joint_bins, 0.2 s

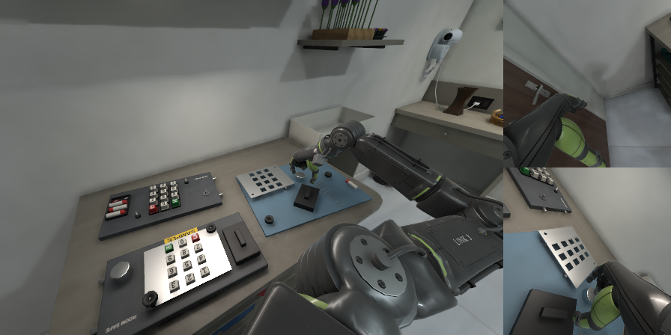R joints 106 131 -90 116 82 -67 -8, 224 -598 77, -2 -15 -99, 99 -17 1, 40, tips 15 9 124, 15 85 125, 6 43 74, -10 41 66, -21 39 59. L joints 20 86 19 110 87 -93 19, 383 444 227, 0 0 -100, -100 0 0, 96, tips 15 12 123, 21 -106 124, 4 -106 125, -13 -107 122, -28 -104 102. Torso joints 290. Base. Head -54 35. Camera 70 -72 476, 48 -66 -58, -81 -58 0

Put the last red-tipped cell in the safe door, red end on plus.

127 143 135 110 126 126 118 106 128 128 128 128 128 128 128 128 128 128 128 128 128 128 128 128 129 127 128 128 129 128 255 128 128 128 128 128 128 128 128 128 128 128 128 128 128 128 128 128 128 128 128 128
